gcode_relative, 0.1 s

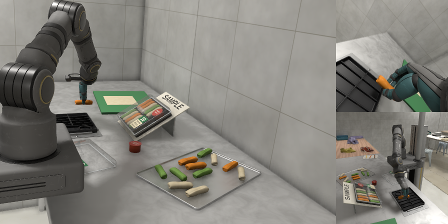R 302 541 89, 1 8 -100, 13 99 8, 15, tips 13 25 105, 18 52 105, 3 52 105. Base. Camera 13 -848 510, 41 86 -30, 91 -41 9

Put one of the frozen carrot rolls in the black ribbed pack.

G91 G1 X-1.1 Y4.1 Z-8.4 A0.0 B0.0 C1.3 S0.0
